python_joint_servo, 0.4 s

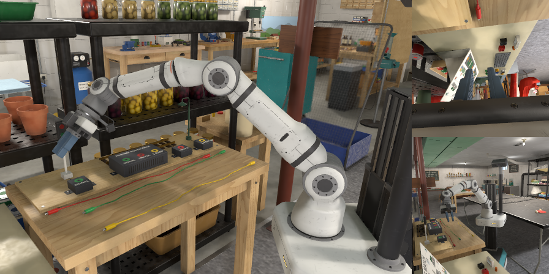R joints 15 44 64 47 55 102, 823 -61 191, 52 48 -71, -67 74 1, 22. Torso joints 411. Base. Camera 406 851 592, -1 -94 -35, -100 0 3
arm.servo_j([0.253, 0.762, 1.114, 0.814, 0.953, 1.773])
arm.gripper.move(0.022)
torso.move(0.411)
base.move(0.000, 0.000, 0.000)

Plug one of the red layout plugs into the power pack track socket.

arm.servo_j([0.253, 0.763, 1.119, 0.818, 0.949, 1.766])
torso.move(0.369)
